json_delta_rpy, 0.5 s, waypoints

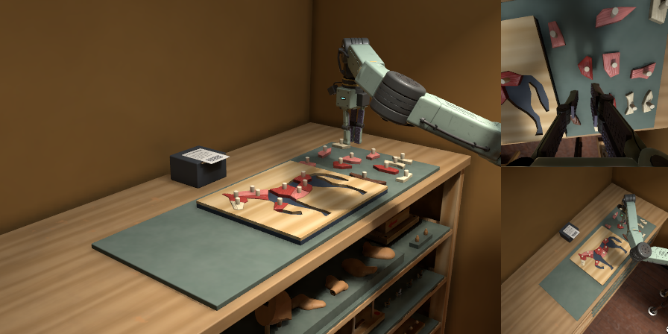R 717 -16 113, -1 0 -100, -14 -99 0, 21. Base. Camera -124 1403 617, 61 -71 -34, -76 -65 0

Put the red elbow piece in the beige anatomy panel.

{"arm": {"position": {"x": 0.1, "y": 0.6, "z": -0.1}, "rotation": {"roll": -0.1, "pitch": 0.0, "yaw": 0.0}}, "base": {"forward": -4.8, "left": -39.6, "turn_left": 0.0}}
